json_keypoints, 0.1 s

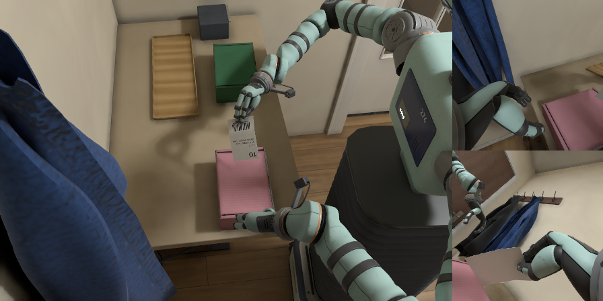R 467 -118 1047, 40 73 -56, 44 38 81, 0, tips 14 31 103, 18 38 104, 5 39 105. L 447 163 1039, 3 -57 -82, -98 -16 8, 45, tips 13 -10 105, 18 -69 105, 3 -68 106. Base. Camera 514 599 1881, -1 -59 -80, -100 2 -1
{"right": {"points": [418.6, -204.8, 1114.1, 462.8, -121.6, 1039.2, 471.5, -113.9, 1055.5], "thumb": [13.6, 30.6, 103.2], "index": [17.5, 38.4, 104.1], "middle": [4.8, 39.0, 104.7]}, "left": {"points": [443.5, 231.4, 1137.7, 414.8, 157.4, 1042.0, 479.1, 168.0, 1036.9], "thumb": [12.5, -10.5, 104.7], "index": [17.5, -68.6, 105.4], "middle": [2.9, -68.3, 105.7]}, "base": [0.0, 0.0, 0.000]}

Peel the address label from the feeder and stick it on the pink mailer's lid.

{"right": {"points": [414.5, -177.2, 1102.9, 462.8, -90.4, 1034.9, 468.6, -82.3, 1052.3], "thumb": [14.5, 46.4, 97.2], "index": [16.1, 28.2, 98.5], "middle": [4.4, 34.1, 102.0]}, "left": {"points": [443.2, 231.5, 1137.9, 414.2, 157.5, 1042.1, 479.0, 168.1, 1037.0], "thumb": [12.4, -10.3, 104.7], "index": [17.6, -68.4, 105.4], "middle": [2.5, -69.0, 106.4]}, "base": [0.0, 0.1, 0.000]}
